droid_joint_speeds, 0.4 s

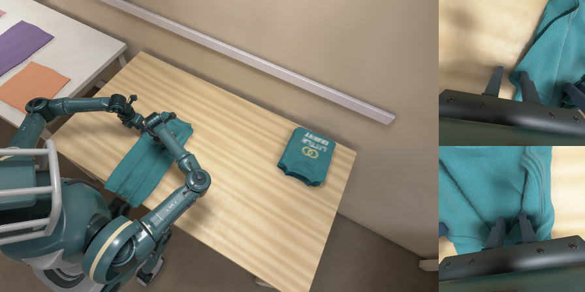R joints 79 16 -83 86 -108 91 63, 502 -28 824, 13 -1 -99, 9 -100 2, 26. L joints 76 37 -79 97 -103 81 62, 503 124 820, 13 -16 -98, 6 -98 17, 32. Torso joints 296. Base. Camera 124 -480 1844, 42 20 -89, 49 -87 3

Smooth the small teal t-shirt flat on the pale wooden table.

[-0.01, 0.01, -0.01, 0.00, -0.01, -0.02, -0.01, 0.76, 0.00, -0.01, -0.02, -0.01, 0.00, -0.03, 0.00, 0.71, 0.000, 0.000, 0.000, 0.000]
